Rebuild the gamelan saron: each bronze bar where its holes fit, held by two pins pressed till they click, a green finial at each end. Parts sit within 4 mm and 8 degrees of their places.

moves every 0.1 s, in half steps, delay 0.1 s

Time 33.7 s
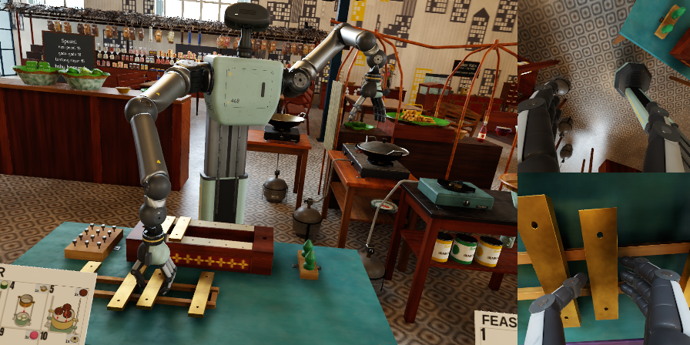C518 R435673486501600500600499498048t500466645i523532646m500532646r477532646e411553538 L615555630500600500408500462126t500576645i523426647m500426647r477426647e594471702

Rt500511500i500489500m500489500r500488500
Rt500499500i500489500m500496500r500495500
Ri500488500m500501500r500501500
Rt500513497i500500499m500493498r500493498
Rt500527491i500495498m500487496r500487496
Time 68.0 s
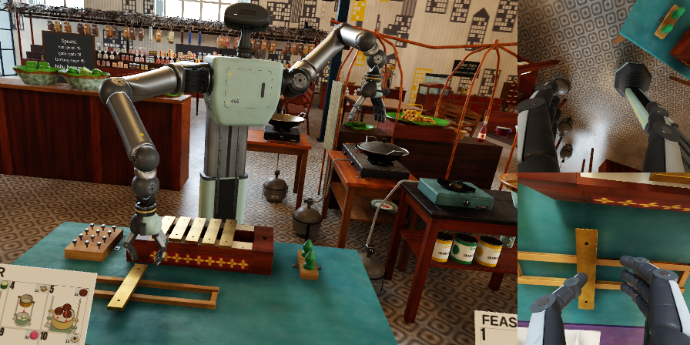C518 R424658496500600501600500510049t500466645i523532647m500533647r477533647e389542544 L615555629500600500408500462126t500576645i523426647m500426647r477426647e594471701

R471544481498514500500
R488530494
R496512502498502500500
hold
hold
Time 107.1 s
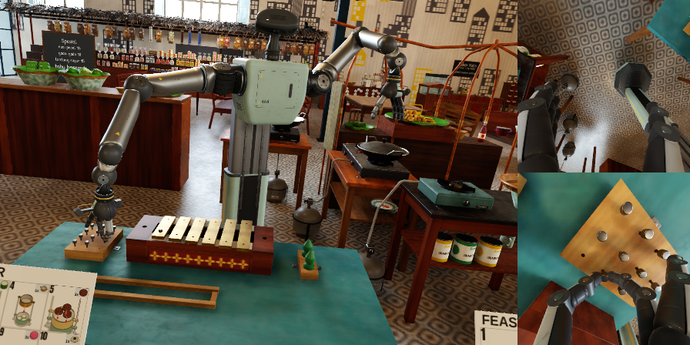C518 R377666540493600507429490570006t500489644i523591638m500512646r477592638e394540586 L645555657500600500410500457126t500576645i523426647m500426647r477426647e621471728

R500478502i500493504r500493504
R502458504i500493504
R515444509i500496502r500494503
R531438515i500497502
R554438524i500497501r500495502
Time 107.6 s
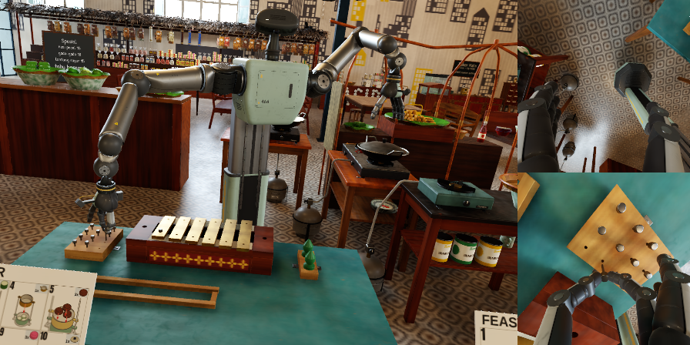C518 R379657541493600507429491570006t500489644i523582643m500512646r477583643e390536591 L645555657500600500410500457126t500576645i523426647m500426647r477426647e621471728

R574442532
R583448535i500499500r500497501
R585456537i500498501
R589462537
R591464540
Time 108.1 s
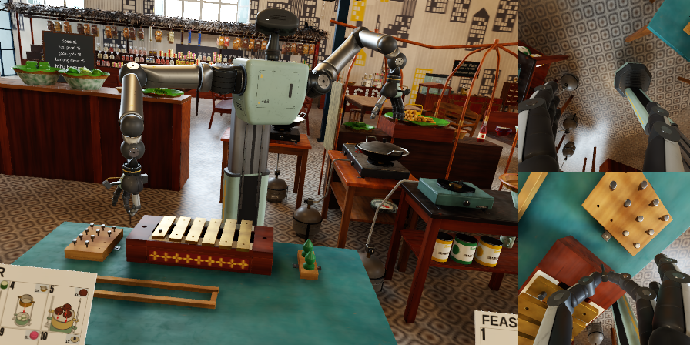C518 R400643549493600506429491570006t500489644i523579645m500512646r477578645e384532602 L646555657500600500410500457126t500576645i523426647m500426647r477426647e621471728

R591470540e502502502
R591476540e507506493
R585490535e510506479
R574504530
R546518522
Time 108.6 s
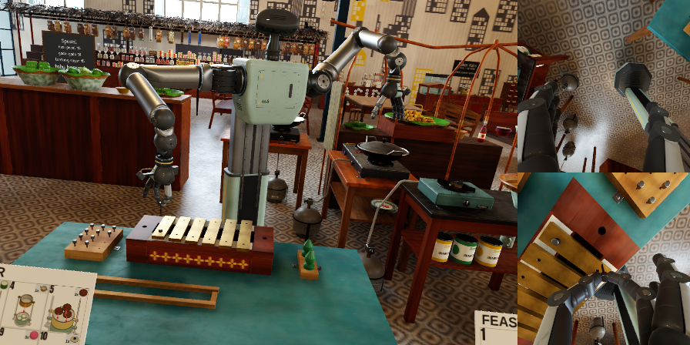C518 R424637559493600506429490569006t500489644i523578645m500512646r477578645e384532601 L646555657500600500410500457126t500576645i523426647m500426647r477426647e621471728

R519524510
R504516502
hold
hold
hold
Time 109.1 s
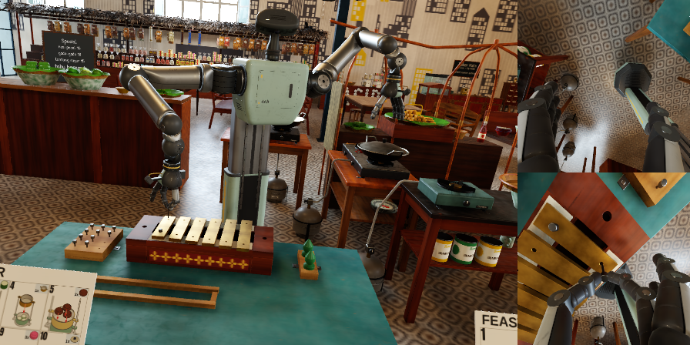C518 R428641561493600507429490569006t500489644i523578645m500512646r477578645e386533597 L645555657500600500410500457126t500576645i523426647m500426647r477426647e621471728

R502502502
R502508500
R500510502
R500510502
R500508502
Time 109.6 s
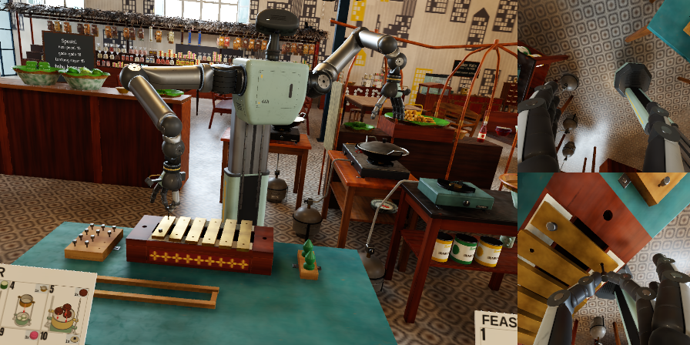C518 R428643561493600507429490569006t500489644i523578645m500512646r477578645e386533596 L646555657500600500410500457126t500576645i523426647m500426647r477426647e621471728

R500508502
hold
hold
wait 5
R500500504
hold
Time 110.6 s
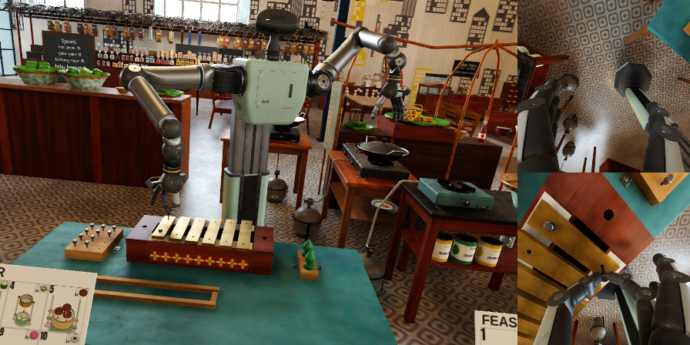C518 R428645561493600507429490569006t500489644i523578645m500512646r477578645e387533596 L646555657500600500410500457126t500576645i523426647m500426647r477426647e621471728

hold
hold
R500504502
R498508502
R500510502
R500512502
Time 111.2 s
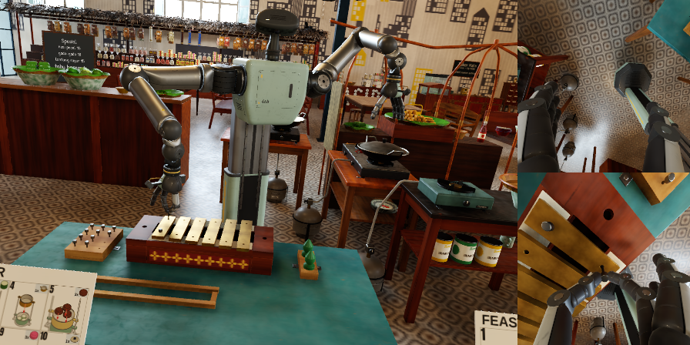C518 R428646561493600507429490569006t500489644i523578645m500512646r477578645e387533595 L646555657500600500410500457126t500576645i523426647m500426647r477426647e621471728

hold
hold
hold
hold
R500508502
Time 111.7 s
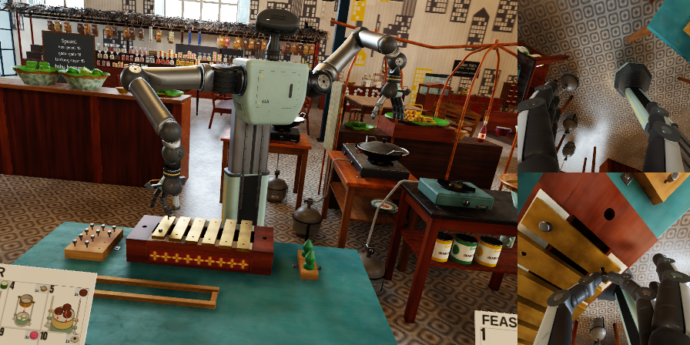C518 R428647561493600507429490569005t500489644i523578645m500512646r477578645e387534595 L646555657500600500410500457126t500576645i523426647m500426647r477426647e621471728

R500514502t500520489m500467480
Rt500507497m500487495
R498508504t500499500m500500501
hold
Rt500499500m500500499
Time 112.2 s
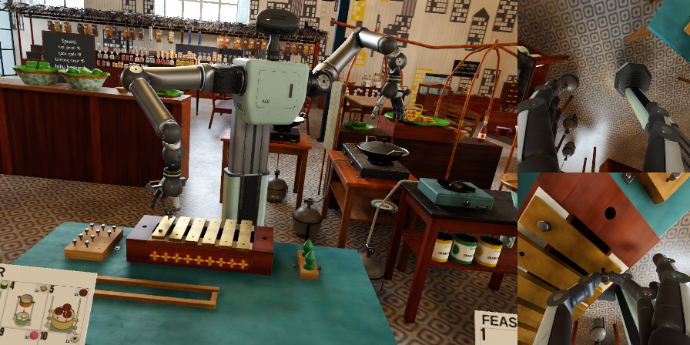C518 R429648561493600507429491569008t500488644i523578645m500513646r477578645e388534594 L646555657500600500410500457126t500576645i523426647m500426647r477426647e621471728

Rt500499500m500500499
Rt500497500m500502499
Rt500497500m500503500
Rt500497500
Rm500501500
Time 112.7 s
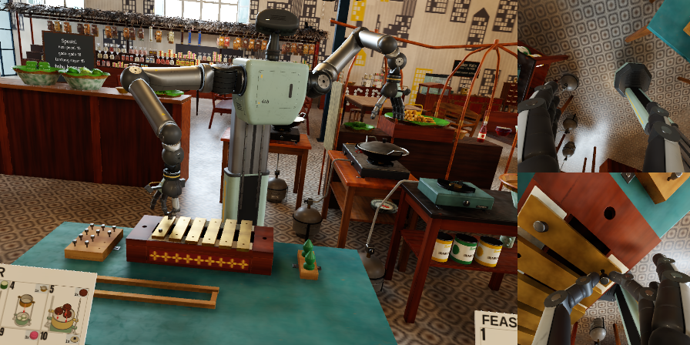C518 R428649561493600507429490569013t500485644i523578645m500516646r477578645e388534594 L646555657500600500410500457126t500576645i523426647m500426647r477426647e621471728

R500494500i500503499r500503499
R500478500t500498500i500514492r500512494
R498460504i500517490m500501500r500514492
R489464517498502498500t500498501i500517489r500514492
R480478526496500496500i500512491r500513491
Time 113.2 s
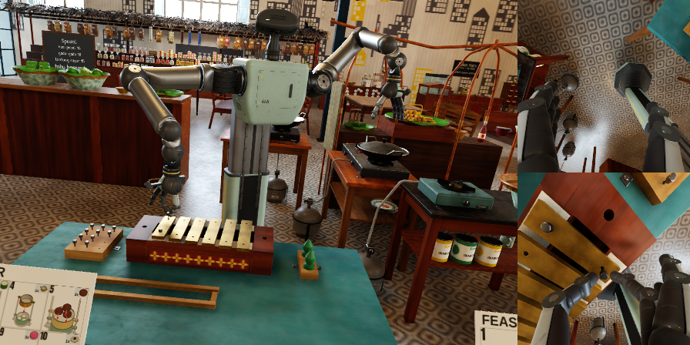C518 R428645561493600507429490570017t500482644i523588640m500517646r477587641e386533596 L646555657500600500410500457126t500576645i523426647m500426647r477426647e621471728

R482498521i500508493r500511492
R491514509498500500500r500507494
R500522502
R502526500t500499500i500502498
R498532502r500503497
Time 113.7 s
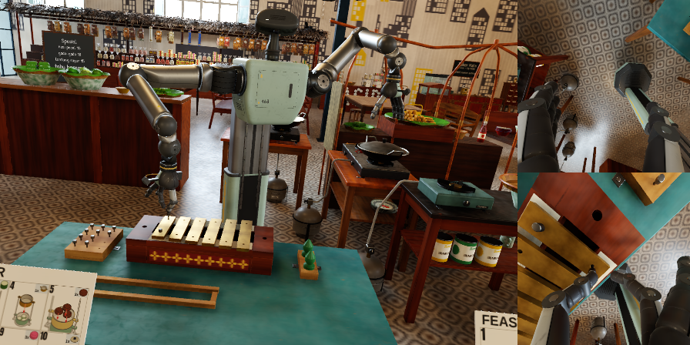C518 R425644565495600504429494570017t500483644i523601630m500518646r477600631e383532602 L646555657500600500410500457126t500576645i523426647m500426647r477426647e621471728

R496530502t500496502r500503498
R496522504t500495502
Rt500493503r500503497
Rt500492504
Rt500491504
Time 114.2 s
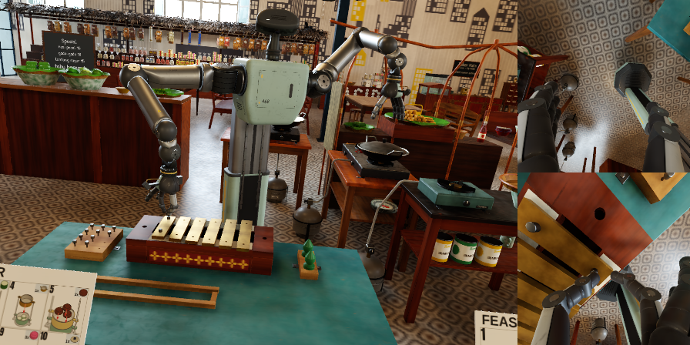C518 R426648564496600504429494570015t500485643i523602629m500518646r477601630e384532600 L646555657500600500410500457126t500576645i523426647m500426647r477426647e621471728

R494510503t500488504m500502501
R490494501t500487504
R480478494t500486504
R456478476502502500500t500492502m500501500
R431490462502504500500t500502499
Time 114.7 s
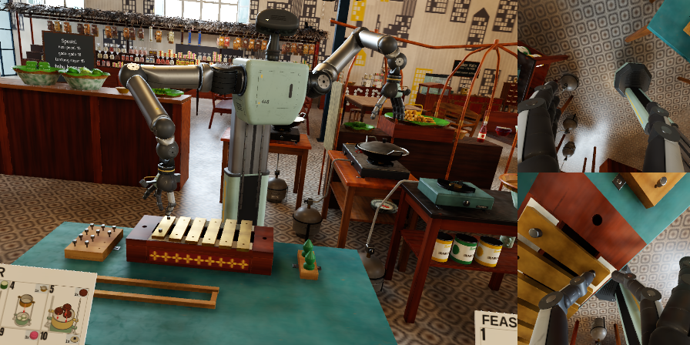C518 R422645563495600505429493570028t500473647i523602629m500519647r477603629e384532602 L646555657500600500410500457126t500576645i523426647m500426647r477426647e621471728

R419502457502504502500t500505498
R415510455t500506498
R416514453500504502500
R416516451
R417518455500502502500
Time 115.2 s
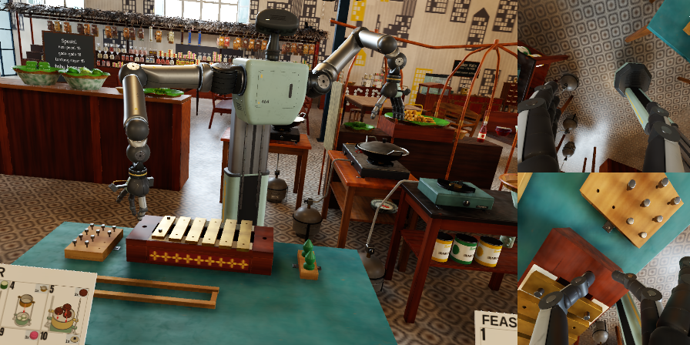C518 R400648550495600506432492573025t500478645i523602629m500520647r477603629e384532601 L645555657500600500410500457126t500576645i523426647m500426647r477426647e621471728

R419518455500504502500
R419520455500504502500
R419524455500504502500e530516446
R421528457
R424528454498502502500
